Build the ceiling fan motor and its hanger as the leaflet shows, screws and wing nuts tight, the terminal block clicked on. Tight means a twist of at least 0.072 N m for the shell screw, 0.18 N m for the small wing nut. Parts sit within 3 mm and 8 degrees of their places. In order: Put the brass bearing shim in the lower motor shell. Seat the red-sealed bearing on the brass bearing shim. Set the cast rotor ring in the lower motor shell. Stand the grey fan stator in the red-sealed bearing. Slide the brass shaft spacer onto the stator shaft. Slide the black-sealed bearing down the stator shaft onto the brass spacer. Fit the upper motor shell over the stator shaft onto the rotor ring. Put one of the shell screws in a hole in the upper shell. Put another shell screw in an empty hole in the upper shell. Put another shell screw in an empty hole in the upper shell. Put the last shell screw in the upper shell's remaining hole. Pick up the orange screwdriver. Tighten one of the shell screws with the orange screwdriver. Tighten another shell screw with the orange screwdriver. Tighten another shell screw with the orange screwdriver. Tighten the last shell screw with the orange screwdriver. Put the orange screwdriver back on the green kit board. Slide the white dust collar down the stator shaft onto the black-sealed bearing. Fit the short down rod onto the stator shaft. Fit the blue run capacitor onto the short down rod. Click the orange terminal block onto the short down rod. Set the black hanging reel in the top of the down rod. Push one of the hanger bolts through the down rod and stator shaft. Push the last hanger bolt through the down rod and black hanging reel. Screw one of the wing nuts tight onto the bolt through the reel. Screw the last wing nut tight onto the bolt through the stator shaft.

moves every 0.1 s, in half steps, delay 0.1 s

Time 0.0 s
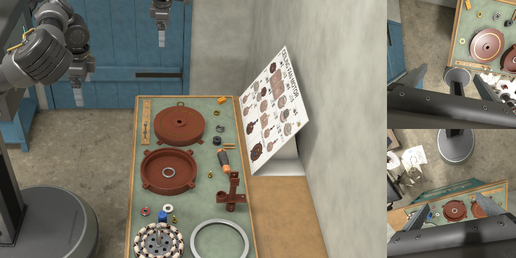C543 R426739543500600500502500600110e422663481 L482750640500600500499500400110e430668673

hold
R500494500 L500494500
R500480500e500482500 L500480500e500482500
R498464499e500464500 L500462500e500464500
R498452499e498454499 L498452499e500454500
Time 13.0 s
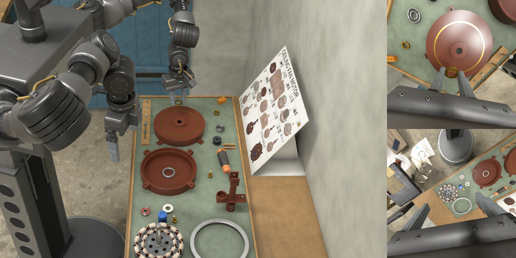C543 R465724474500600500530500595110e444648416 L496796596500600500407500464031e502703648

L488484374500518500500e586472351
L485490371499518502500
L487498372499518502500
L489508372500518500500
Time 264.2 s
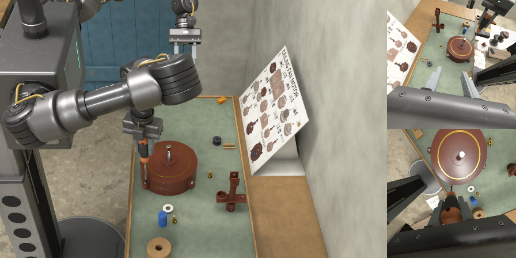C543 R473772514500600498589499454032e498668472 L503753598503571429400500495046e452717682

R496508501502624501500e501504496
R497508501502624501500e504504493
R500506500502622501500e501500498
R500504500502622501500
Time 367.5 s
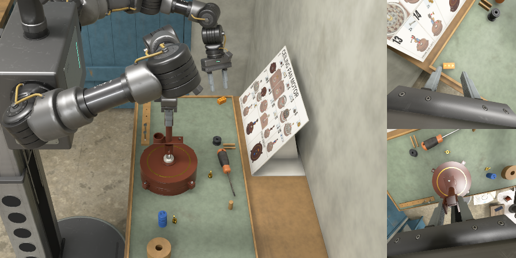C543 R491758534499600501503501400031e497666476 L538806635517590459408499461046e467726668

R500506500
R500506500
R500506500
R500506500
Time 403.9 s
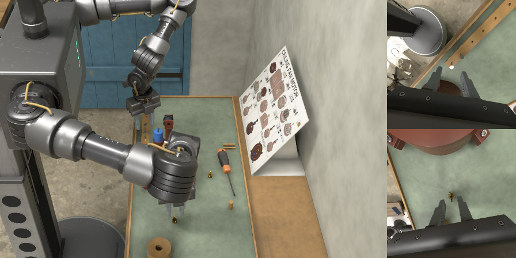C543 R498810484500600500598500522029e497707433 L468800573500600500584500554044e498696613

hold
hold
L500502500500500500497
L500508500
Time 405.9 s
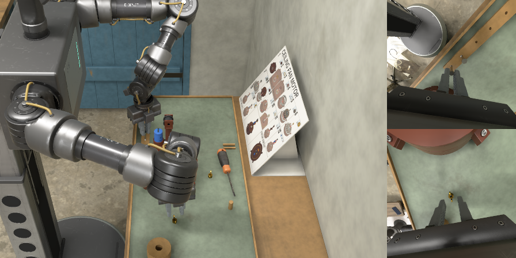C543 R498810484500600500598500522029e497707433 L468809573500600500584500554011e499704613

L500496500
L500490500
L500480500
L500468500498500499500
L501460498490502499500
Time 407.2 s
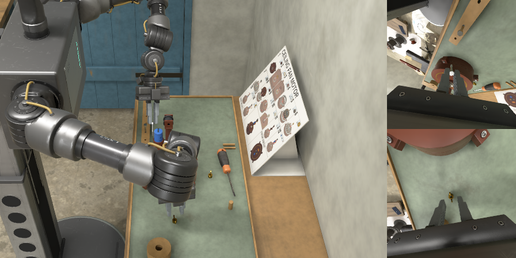C543 R498809485500600500598500522029e497707433 L478792568502575434595519526011e466717672

L548496476428512475500
L541496471428510475500
L532496466429508473500
L521496461437504475500
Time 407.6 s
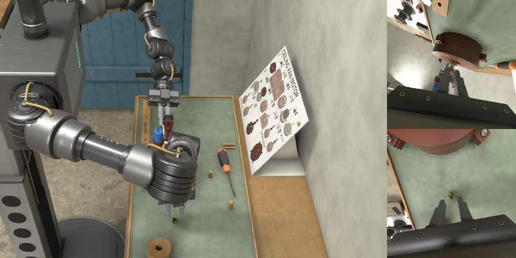C543 R498809484500600500598500522029e497707433 L487791562504533406599511508011e457735673

L514496458450502480500
L506496462466500487500
L502498473483500494500
L500498485
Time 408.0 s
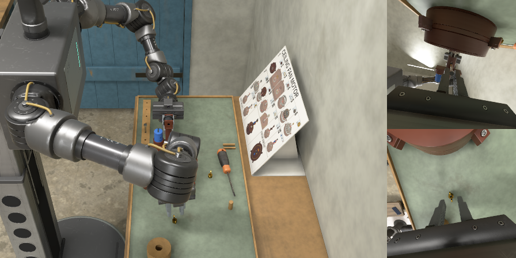C543 R498810484500600500598500522029e497707433 L490790554505501400600500505011e457748666

L500500494
hold
hold
hold
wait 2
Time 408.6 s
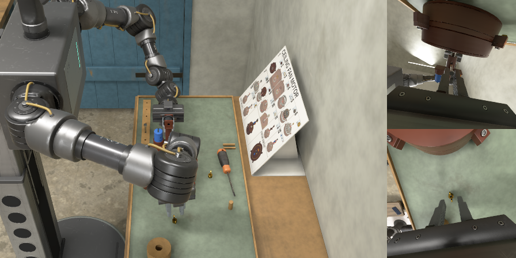C543 R498810484500600500598500522029e497707433 L490790553505500400600500505011e458748665

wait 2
L499500497
L499500496
L500498494
L501498492
L501498490
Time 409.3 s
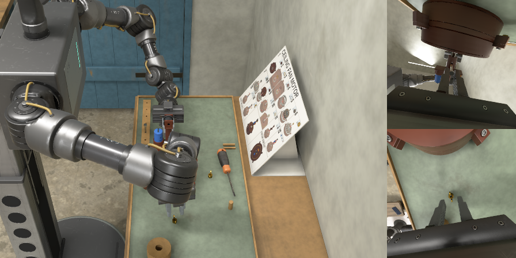C543 R498810484500600500598500522029e497707433 L490790551505500400600500505011e458748665

L501500490
L501500490500498500500e509498492
L499500489e509498492
L500498487e506502494
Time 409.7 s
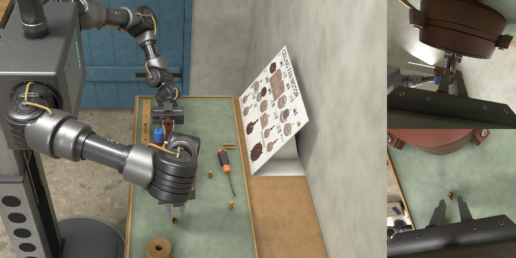C543 R498809484500600500598500522029e497707433 L490790549506500400600500506011e460748663

L500500487
L501500490
L501500490
L501500490
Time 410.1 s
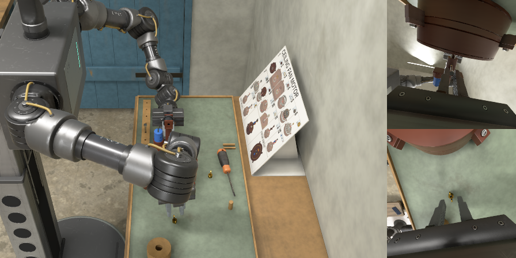C543 R498810484500600500598500522029e497707433 L490790547506500400600500506011e461750662

L500500487
L500500487
L501498490
L501498490
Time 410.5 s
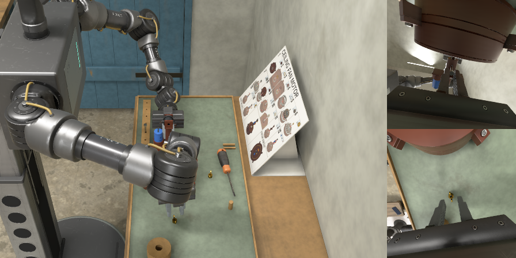C543 R498810484500600500598500522029e497707433 L491790544506500400600500506011e461750660

L499500489
L500500487
L502500488
L502500488
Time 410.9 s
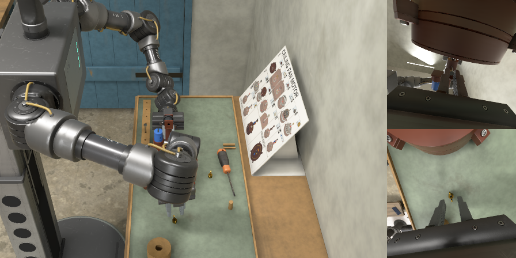C543 R498810484500600500598500522029e497707433 L491790542506500400600500506011e462751659

L499500489
L499500489
L499500489
L501500490
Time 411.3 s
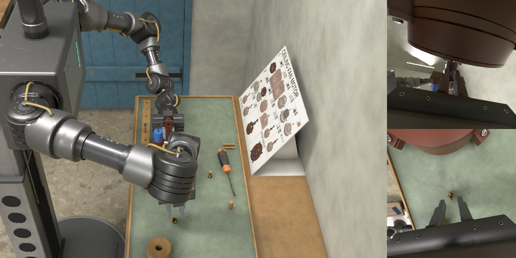C543 R498810484500600500598500522029e497707433 L491790539506500400600500506011e463752657

L501500492
L500500494
hold
hold
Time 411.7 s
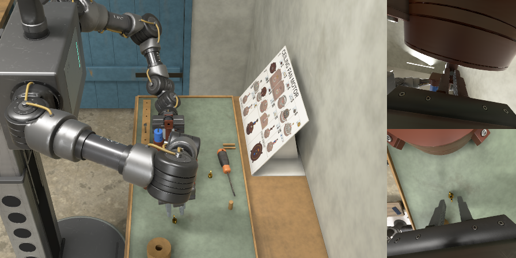C543 R498810484500600500598500522029e497707433 L491790538506500400600500506011e464753656

hold
hold
L500500500500500500512
hold
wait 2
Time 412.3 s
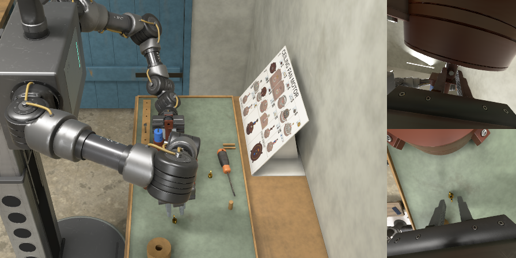C543 R498810484500600500598500522029e497707433 L491790538506500400600500506023e464753656

L499498504
L498498512
L500500525504500501500
L503504543511500504500
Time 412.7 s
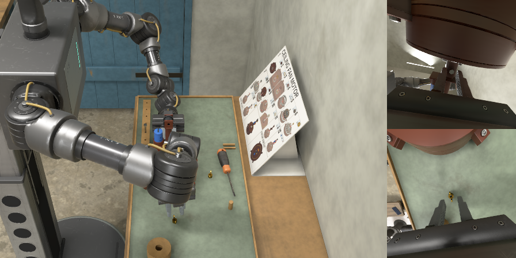C543 R498810484500600500598500522029e497707433 L491790541506501400600501506023e463751658

L507504557528498511500
L510506568546498519500
L503504575560496523500
L493504580567492526500
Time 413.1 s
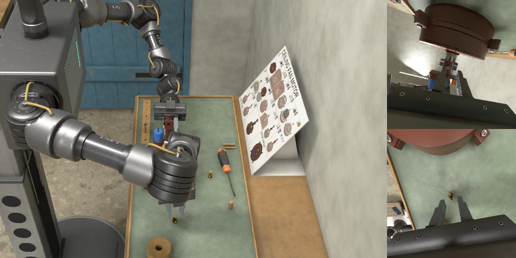C543 R498810484500600500598500522029e497707433 L492791555506531405599510510023e463735669

L481502580570490525500e515386526
L468500578572488523500
L457498574575486522500
L446500569573484521500
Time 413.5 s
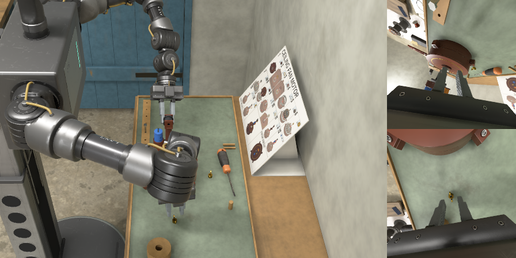C543 R498810484500600500598500522029e497707433 L486791571504574433595518526023e466713672

L439506560574482520500
L434514548573480515500e611416372
L439522533570480510500e622430331
L448530519561482507500e609462304
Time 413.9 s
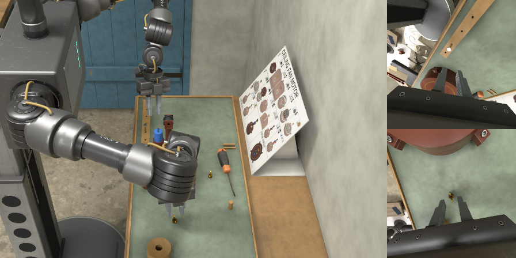C543 R498809485500600500598500522029e497707433 L473793582502598478588509547023e486697649

L462534507545488504500
L479528501527494502500
L489520501
hold
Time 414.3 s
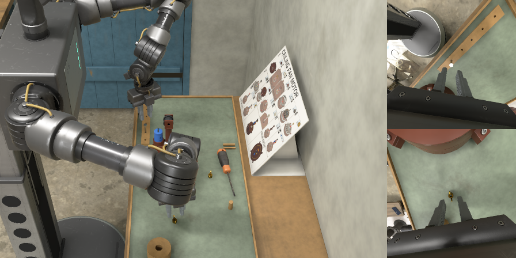C543 R498810484500600500598500522029e497707433 L468799583501600500584500554023e496697626

hold
hold
hold
hold
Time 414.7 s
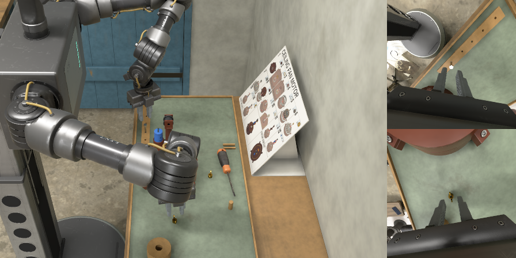C543 R498810484500600500598500522029e497707433 L468800583500600500585500553023e496698626

hold
L499506502500498500500
L500512500
L499524497
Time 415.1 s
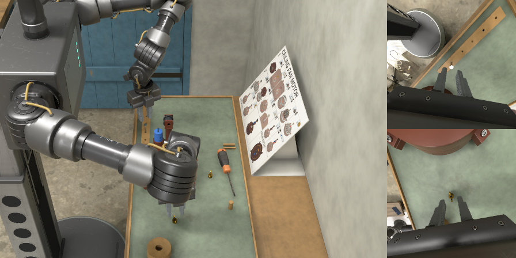C543 R498809484500600500598500522029e497707433 L468801583500600500584500554023e496699626

L499532497
L500532500502500501500
L499528502
L500518500500500500500
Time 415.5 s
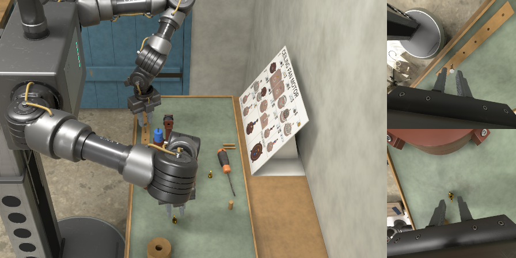C543 R498810484500600500598500522029e497707433 L468807583500600501584500554023e496705626

L498510499
hold
L500500500
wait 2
L500500500500500500477
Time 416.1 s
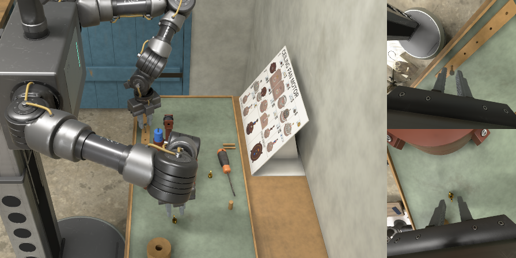C543 R498810484500600500598500522029e497707433 L468809582500600500584500554023e496707626

hold
hold
hold
hold
hold
